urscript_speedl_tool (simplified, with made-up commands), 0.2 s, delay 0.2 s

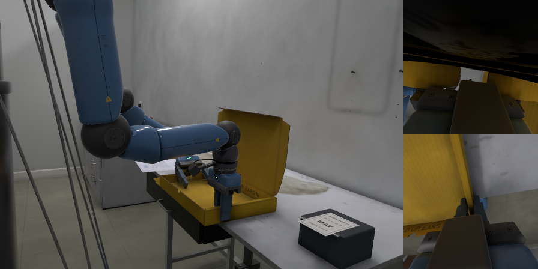R 72 343 785, 0 100 1, 47 1 -88, 18. L 1 346 1066, 42 47 -78, 88 0 47, 94. Base. Camera 1087, 1 15 99, 100 -4 0

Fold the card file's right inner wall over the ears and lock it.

right: speedl(in_tool([0.000, 0.007, -0.009, -0.24, 0.01, 0.00]), a=5)
right: rq_move(233)
left: speedl(in_tool([0.000, 0.000, 0.000, 0.00, 0.00, 0.00]), a=5)
left: rq_move(1)
set_base([0.000, 0.000, 0.00])
